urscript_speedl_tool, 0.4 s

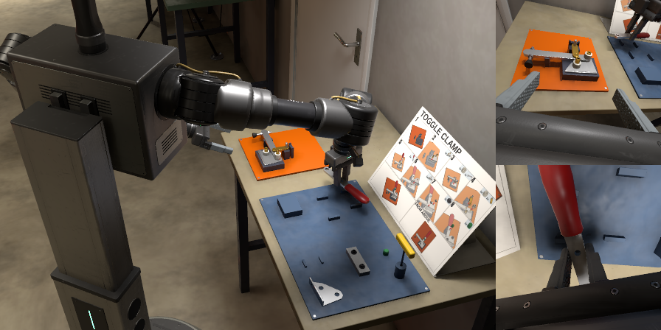R 267 1164 1395, 0 100 1, -84 0 -55, 22. L -88 1121 1560, 91 41 6, 6 0 -100, 110. Camera 2086, -1 62 79, 100 2 0

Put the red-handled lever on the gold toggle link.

speedl(in_tool([-0.146, 0.012, -0.028, -0.01, 0.00, -0.72]), a=5) # right
rq_move(231) # right
speedl(in_tool([0.000, 0.000, 0.000, 0.00, 0.00, 0.00]), a=5) # left
rq_move(0) # left
